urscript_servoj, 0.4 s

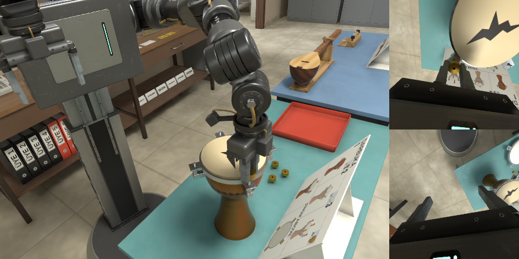R joints 136 25 -95 130 -72 41 -161, 360 -143 545, 0 0 -100, 0 100 0, 110. L joints 99 2 -117 47 -77 25 149, 665 144 322, 0 0 -100, -23 97 0, 25. Torso joints 804. Base. Camera 989 -207 780, -69 45 -57, 60 79 -10
servoj([2.3758, 0.4367, -1.6544, 2.2608, -1.2631, 0.7193, -2.8030]) # right
rq_move(0) # right
servoj([1.7339, 0.0369, -2.0403, 0.8186, -1.3357, 0.4307, 2.5990]) # left
rq_move(196) # left
set_torso([0.804])
set_base([0.000, 0.000, 0.0000])

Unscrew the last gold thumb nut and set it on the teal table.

servoj([2.3784, 0.4374, -1.6522, 2.2624, -1.2628, 0.7220, -2.8007]) # right
servoj([1.8245, 0.0575, -2.0842, 0.9499, -1.3072, 0.4898, 2.5744]) # left
rq_move(207) # left
